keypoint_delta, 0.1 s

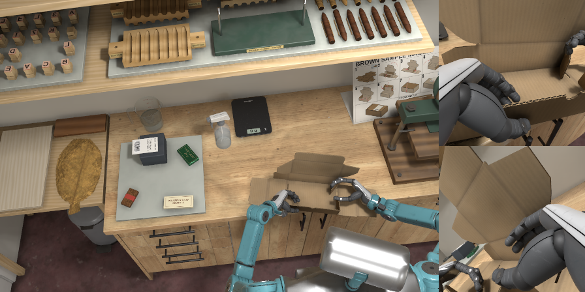R 336 1594 764, -99 10 -8, -10 -16 98, 37, tips 15 21 125, 21 73 125, 4 74 126. L 181 1642 732, 70 71 -7, -10 0 -99, 28, tips 16 -26 124, 21 -69 126, 4 -69 125. Base. Camera 1676, -7 84 53, 100 8 0

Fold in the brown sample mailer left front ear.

R498512496503503485499500510t485487498i500500500m499499500 L502500499500500505499501496t501498500i500500500m500500501 B500500500
